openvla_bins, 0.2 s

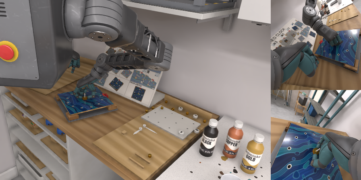R -257 46 1195, -6 89 45, -99 0 -14, 14, tips 17 27 106, 18 67 107, 7 43 75, -10 40 66. L -344 -104 1272, -6 89 45, -99 -11 8, 0, tips 21 -44 80, 17 -48 124, 7 -44 74, -10 -40 66. Base. Camera 1522, 6 -89 -45

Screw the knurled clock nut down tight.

127 128 127 132 68 97 36 128 128 128 128 128 128 128 128 128 128 128 128 128 128 128 128 128 128 0 128 128 128 128 128 128 128 128 128 128 128 128 128 128 128
